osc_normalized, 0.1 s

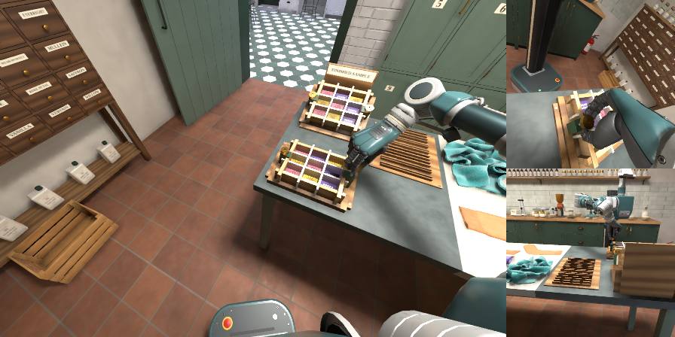R 455 -366 119, 0 0 -100, -24 97 0, 24, tips 15 26 124, 23 65 125, 7 65 126, -10 41 62, -20 37 57. Base. Camera 129 -13 556, 63 -6 -78, -10 -99 0

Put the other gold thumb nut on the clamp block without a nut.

[0.000, 0.005, -0.008, 0.000, 0.000, 0.000, 0.56, 0.000, 0.000, 0.000, 0.000, 0.000, 0.000, 0.000, 0.000, 0.000, 0.000, 0.000, 0.000, 0.000, 0.000, 0.000, 0.000, 0.000, 0.000]
